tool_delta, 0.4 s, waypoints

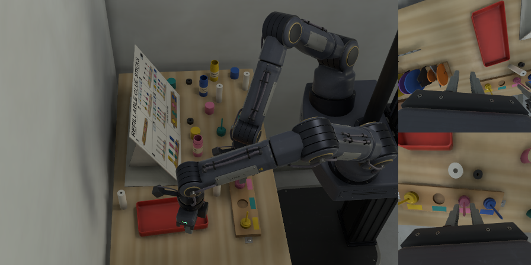R 154 1363 957, 0 100 0, -24 0 97, 26. L -9 1248 711, 0 100 1, 27 -1 96, 26. Base. Camera 1430, 1 77 64, 100 -1 0

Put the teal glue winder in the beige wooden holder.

R511531423501503496500 L503555506 B500500500
